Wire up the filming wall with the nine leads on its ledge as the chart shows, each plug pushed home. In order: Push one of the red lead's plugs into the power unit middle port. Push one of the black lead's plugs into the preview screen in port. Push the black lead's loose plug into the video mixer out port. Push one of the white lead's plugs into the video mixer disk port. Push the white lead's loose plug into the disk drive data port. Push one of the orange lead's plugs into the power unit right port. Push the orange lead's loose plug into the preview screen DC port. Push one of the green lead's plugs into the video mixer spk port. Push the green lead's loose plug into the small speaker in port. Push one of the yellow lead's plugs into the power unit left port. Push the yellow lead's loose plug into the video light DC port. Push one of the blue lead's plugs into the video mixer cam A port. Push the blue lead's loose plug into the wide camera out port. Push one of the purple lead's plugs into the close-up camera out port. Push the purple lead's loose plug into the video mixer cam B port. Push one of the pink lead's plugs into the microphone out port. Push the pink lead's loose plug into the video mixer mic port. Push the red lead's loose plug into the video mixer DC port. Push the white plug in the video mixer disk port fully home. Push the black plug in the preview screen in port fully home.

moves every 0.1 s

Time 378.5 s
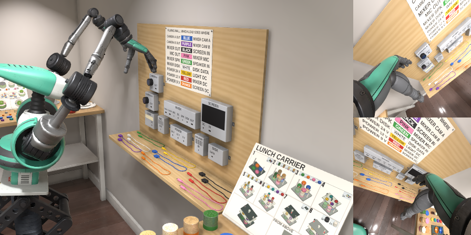C516 R458557627500600500593500536096t515488623i521606624m504606625r487607622l472604602e413562556 L411545747501600500407501464096t515512623i521394624m504394625r487393622l472396602e344562711

hold
hold
Le496499503
R500501500 L500501500e492498506
Re501495494 Le489496509
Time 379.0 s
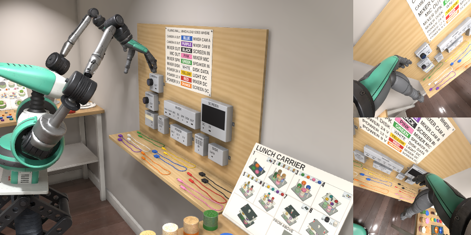C516 R458557627500600500593500536096t515488623i521606624m504606625r487607622l472604602e413561555 L412545747501600500407500464096t515512623i521394624m504394625r487393622l472396602e343561712

Re501493493 Le487496510
R500500500e500491492 Le486494511
Re500490491 L500501500e485493511
Re500489491 Le484492511
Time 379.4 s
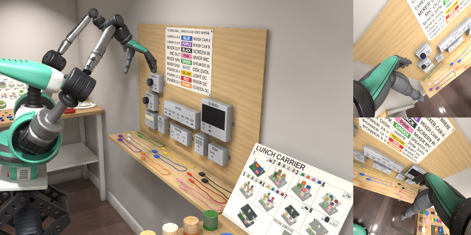C516 R458557627500600500593500536096t515488623i521606624m504606625r487607622l472604602e413558552 L411545747500600500407500464096t515512623i521394624m504394625r487393622l472396602e337559717

Re500488490 Le484491511
Re500487490 Le484490511
Re500486490 Le484490511
Re500485490 L500501500e485489510
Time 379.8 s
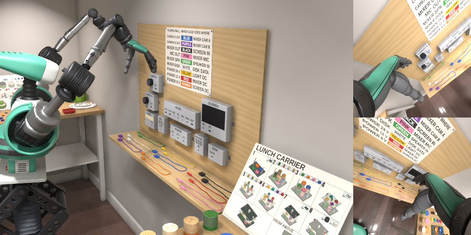C516 R458557627500600500593500536096t515488623i521606624m504606625r487607622l472604602e413552548 L412545747501600500407501464096t515512623i521394624m504394625r487393622l472396602e330554721

R501500500e500485491 Le485489509
Re500485491 Le486489508
Re500485491 Le487489508
Re500485492 L500500500e488489508
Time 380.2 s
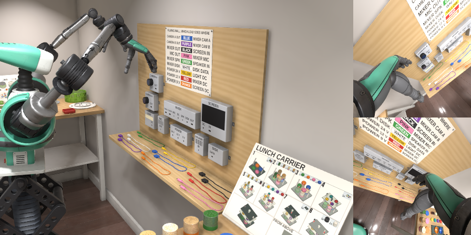C516 R458557627500600500593500536096t515488623i521606624m504606625r487607622l472604602e413546544 L412545747501600500407500464096t515512623i521394624m504394625r487393622l472396602e325549724

Re500485492 Le488489507
Re500484493 Le489488506
R500500500e499484493 L499500500e489488506
Re500484493 Le490489506
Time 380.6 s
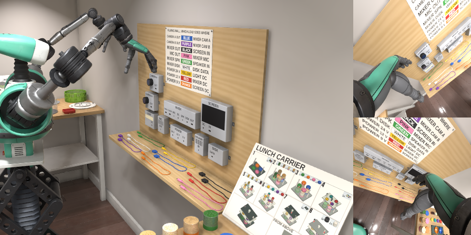C516 R458557627500600500593500536096t515488623i521606624m504606625r487607622l472604602e413539541 L411545747501600500407500464096t515512623i521394624m504394625r487393622l472396602e320544727

R500500500e500485494 Le491489506
R500499500e500487495 Le492490505
Re500490496 Le494492503
Re500491497 L500499500e495494503
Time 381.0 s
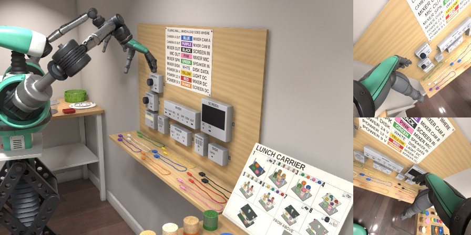C516 R458557627500600500593501536096t515488623i521606624m504606625r487607622l472604602e413533538 L411546747501600500407500464096t515512623i521394624m504394625r487393622l472396602e317540729

R500499500e500493498 Le496495502
R500498500e500494498 Le497495502
Re500496499
hold
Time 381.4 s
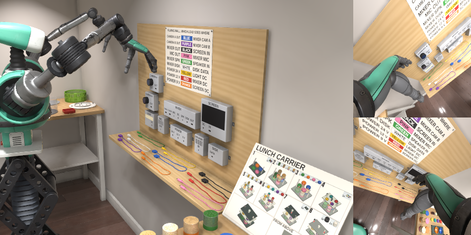C516 R458557627500600500593500536096t515488623i521606624m504606625r487607622l472604602e413531538 L411545747501600500407501464096t515512623i521394624m504394625r487393622l472396602e315538729

hold
hold
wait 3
Rm500498500
Ri498500500m500481499r500489501l500498501
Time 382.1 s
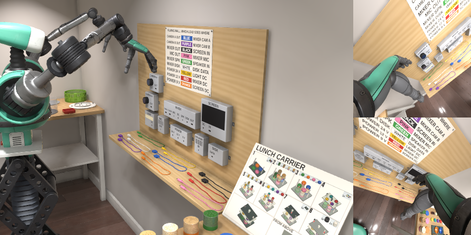C516 R458557627499600500593501536096t515488623i521606624m504606625r487607622l472604602e413531537 L411545747501600500407500464096t515512623i521394624m504394625r487393622l472396602e315538729

Ri496500500m500456485r500458494l502476507
Ri495500500m502446462r502437467l506446496
Rm502460457r503451448l507440468
Ri498500500m502484470l505463455
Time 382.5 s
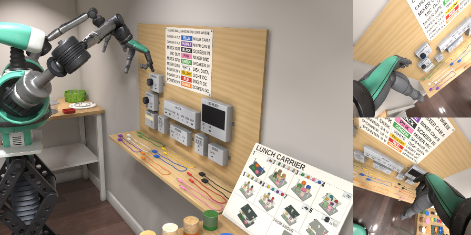C516 R458557627500600500593501536073t515488623i516604624m505548590r489542589l477548596e413531537 L411545747501600500407500464096t515512623i521394624m504394625r487393622l472396602e315538729

Rl501490466
Rm500499494l500500486
Rm500500496r500500495l500501494 Lm500501500r500501500
Rm500500497 L496499498498498502500t500494501i500506501m500506500r500506500l500504502
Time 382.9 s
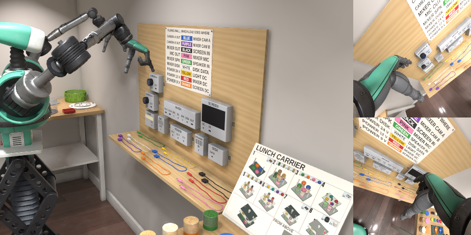C516 R458557627500600500593500536072t515488623i515606624m506544576r490540569l478538562e413531538 L411545747501600500407500464096t515512623i521394624m504394625r487393622l472396602e315538729

L491498495495494504500t500489501i500511501m500512500r500512500l500509504
L486497492492491506500t500488501i500512501m500512500r500512500
L483496490490489508500t500487500i500512500m500512500r500512500
L483497490489488508500t500488500i500511500m500512500r500512500l501505503
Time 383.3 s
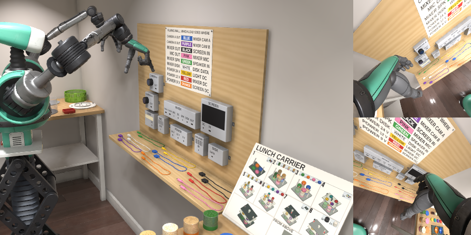C516 R458557627500600500593501536072t515488623i515606624m506544575r490540566l479539560e413531538 L406544743493599489412489454075t515498624i521409626m504408625r488408622l472404606e315536728

L486499490489488508500t500488500i500511500m500512500r500512500l501510503
L489502491489488507500t500488500i500511500m500512500r500512500l500515502
L492504491490489506500t500489500i500512500m500512500r500512500l500515501
L495506492490490505500t500491500i500512500m500512500r500512500l500512500
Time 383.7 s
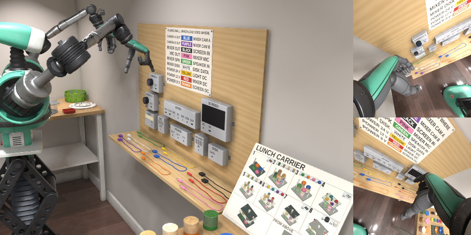C516 R458557627500600500593500536072t515488623i515606624m506544575r490540566l479539560e413531538 L401545739488596473421474444048t515485624i521422626m504422625r488422622l472418609e315535728

L497507492491491504500t500491500i500512500m500512500r500512500l500513500
L499509492492491504500t500491500i500506500m500505500r500505500l500505500
L500510492492491504500t500501500m500501500r500504500l500505500
L501510493492491503500t501489497i500508498m500504499
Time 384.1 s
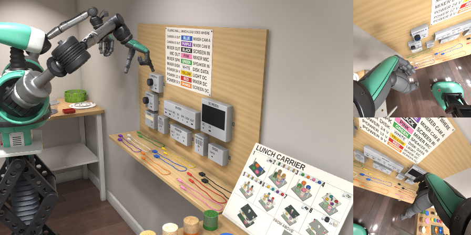C516 R458557627500600500593500536072t515488623i515606624m506544575r490540566l479539560e413531538 L400548735487590459431462438025t515474625i521434626m504434625r488434622l472430609e316536728

L501510493492492503500t500497500i500502500m500502500
L501510493492492503500t500492498i500504499m500502499
L500510493492491503500t501483495i500508497m500505498
L500509493493491502500t500499500i500500499m500501500
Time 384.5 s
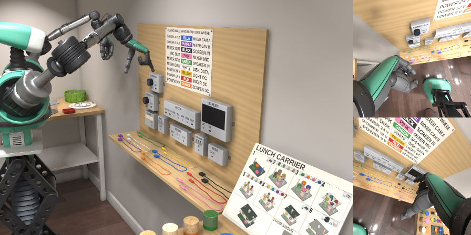C516 R458557627500600500593500536072t515488623i515606624m506544575r490540566l479539560e413531538 L401552732489584447441452435015t515467623i521439625m504436625r488435622l472433609e316537729

L501509493493492502500t499507502i500495501m500499501
L501509493492491502500
L501510492492491502500
L501510493493491502500
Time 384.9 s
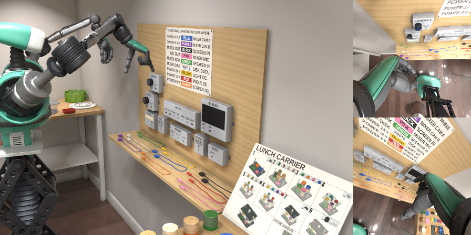C516 R458557627500600500593500536072t515488623i515606624m506544575r490540566l479539560e413531538 L402556728495577437451443434018t515470624i521436625m504436625r488435622l472433609e315540730

L500509493493491502500m500499500
L500509493492491501500
L501509493492491501500
L501509493492491501500
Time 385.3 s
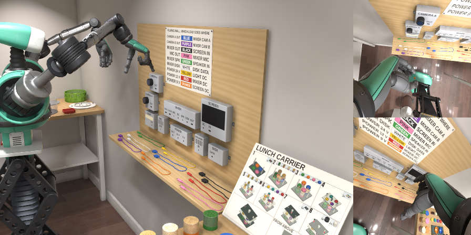C516 R458557627500600500593500536072t515488623i515606624m506544575r490540566l479539560e413531538 L402560724503569428462434435020t515471624i521436625m504436625r488435622l472433609e313543731

L500509493493491501500
L500510493493491501500
L501509493493491501500
L501509493493491501500
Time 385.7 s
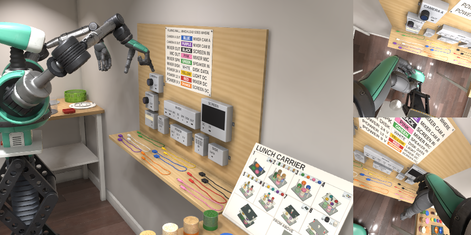C516 R458557627500600500593500536072t515488623i515606624m506544575r490540566l479539560e413531538 L403564721513561422472426438020t515471624i521436625m504435625r488435622l472433609e310546733

L501509493493491500500
L500510493492491500500
L500509493492490501500
L500509493493490501500
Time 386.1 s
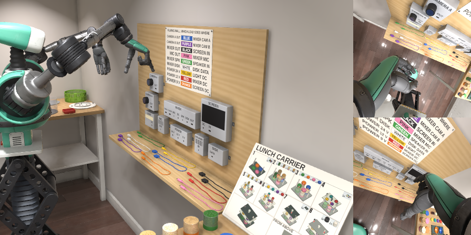C516 R458557627499600500593501536072t515488623i515606624m506544575r490540566l479539560e413531538 L404568718522553418479421443020t515471624i521436625m504435625r488435622l472433609e307551734

L501509493493491500500
L501509493493491500500
L501509493493491500500
L500509493493491500500
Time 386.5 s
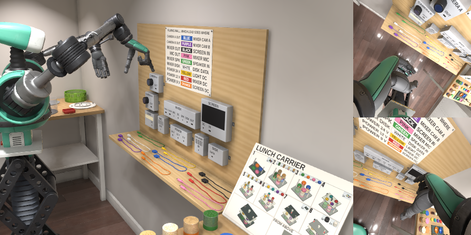C516 R458557627499600500593501536072t515488623i515606624m506544575r490540566l479539560e413531538 L405572715535543417488414450020t515471624i521436625m504435625r488435622l472433609e304557735

L500509493493490500500
L500509493493490500500
L501509493493490499500
L501509493493491499500
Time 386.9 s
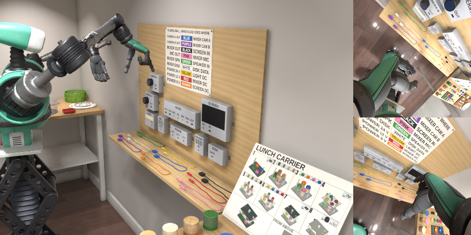C516 R458556627500600500593500536072t515488623i515606624m506544575r490540566l479539560e413531538 L406575712547535419494410458020t515471624i521436625m504435625r488435622l472433609e301564735

L501509493493491499500
L501509493493490500500
L500509493493490500500
L500509493494491499500
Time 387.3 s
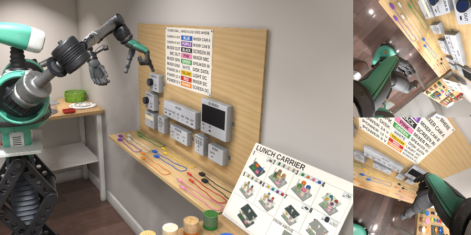C516 R458557627499600500593501536072t515488623i515606624m506544575r490540566l479539560e413531538 L407579709559526423498406467020t515471624i521436625m504435625r488435622l472433609e298572735

L500509493494491499500
L501506495495493499500
hold
L500500499
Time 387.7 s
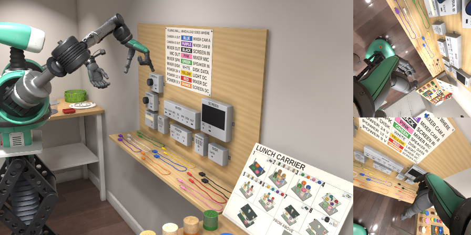C516 R458556627500600500593500536072t515488623i515606624m506544575r490540566l479539560e413531538 L407581708566520428500404473020t515471624i521436625m504435625r488435622l472433609e296579734

hold
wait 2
R498501503502500501500
R495504508505500504500
R492506513508500507500
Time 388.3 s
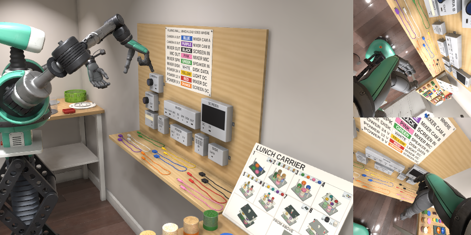C516 R458557628498600502593501536072t515488623i515606624m506544575r490540566l479539560e413531538 L407581707566520427500404473020t515471624i521436625m504435625r488435622l472433609e296579734

R489507517512499510500
R486509521515500513500
R482508525518501517500
R479505528521501521500e511519498
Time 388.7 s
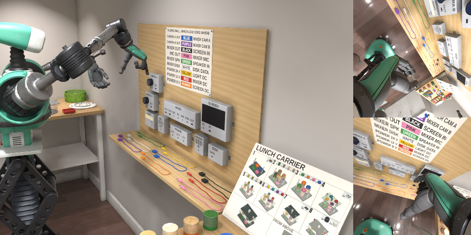C516 R450561638478595523592512537072t515488623i515606624m506544575r490540566l479539560e416536537 L407581707566520427500404473020t515471624i521436625m504435625r488435622l472433609e296579734

R476500529524502524500e512523497 L500500500
R475496529526504529500e512526496
R476489527527506533500e511528495
R479481524528508538500e510529495
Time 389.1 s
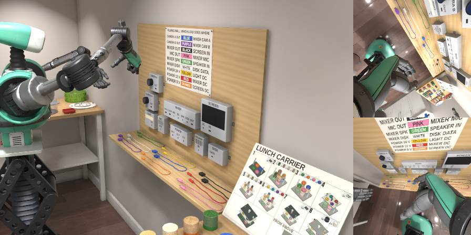C516 R438558651447565554585535540072t515488623i515606624m506544575r490540566l479539560e421546536 L407581707566520427500404473020t515471624i521436625m504435625r488435622l472433609e296578734

R483474519529509542500e508531493
R491467512529510547500e506535490
R502462504529511552500e504536489
R514460495528511556500e502536489
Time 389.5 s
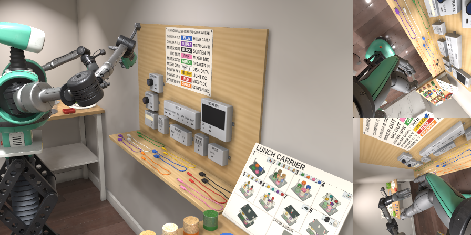C516 R434542657436496577555567549072t515488623i515606624m506544575r490540566l479539560e424559533 L407582707566520427500404473020t515471624i521436625m504435625r488435622l472433609e296579734

R527461486527511559500e499537488 Le501500500
R541466476527511562500e496538486
R553475467527510565500e493537485
R562487458527509566500e490536484
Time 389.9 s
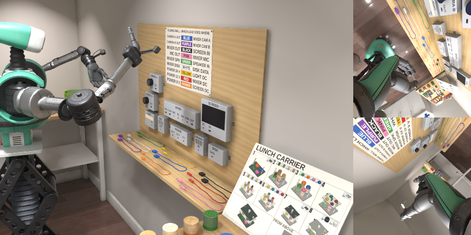C516 R452525649485430570499570571072t515488623i515606624m506544575r490540566l479539560e423574527 L407582707566520427500404473020t515471624i521436625m504435625r488435622l472433609e296579734

R568501451527508567500e487535483 Le499496500
R570517445527507568500e485533484
R569532442528507568500
R563546441529507567500
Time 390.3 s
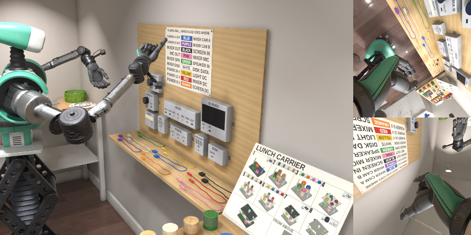C516 R480529629557431544463526589072t515488623i515606624m506544575r490540566l479539560e417586520 L407581707566520427500404473020t515471624i521436625m504435625r488435622l472433609e296578734

R554558441530507565500
R543568443530508563500
R531574446530509561500
R518575450529510559500
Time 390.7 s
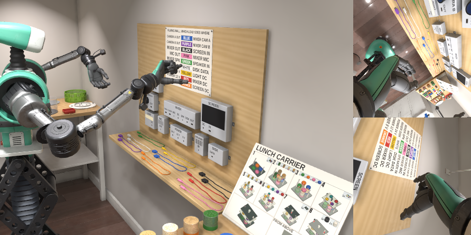C516 R505561602598507518487451586072t515488623i515606624m506544575r490540566l479539560e407594512 L407581707566520427500404473020t515471624i521436625m504435625r488435622l472433609e296578734

R505575456528511557500e478507483
R495572460526512554500e479505485
R491568461523513550500e481503487
R490558460518513544500e484499489
